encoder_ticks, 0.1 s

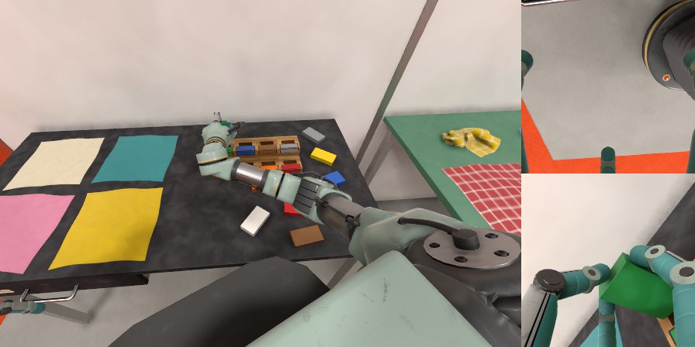R joints 45 17 -51 78 -10 -81 -78, 738 -222 973, 90 -40 -17, -16 7 -99, 33, tips 0 -6 144, 31 14 150, -31 16 149. L joints 95 74 -107 122 -123 94 -71, 378 380 951, 0 0 -100, 0 -100 0, 142, tips 0 82 147, 71 -41 147, -71 -41 147. Torso joints 417. Base. Head -28 49. Camera 95 -35 1449, 58 -32 -75, -48 -88 0
2556,2244,1462,2941,1936,1123,1155,33,0,-6,144,31,14,150,-31,16,149,3132,2893,832,3431,643,3121,1244,142,0,82,147,71,-41,147,-71,-41,147,417,0,0,2048,1724,2602

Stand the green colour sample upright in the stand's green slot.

2553,2245,1461,2945,1930,1121,1158,18,0,-4,144,20,12,147,-20,14,147,3132,2893,831,3432,643,3120,1244,142,0,82,147,71,-41,147,-71,-41,147,417,0,0,2048,1725,2602
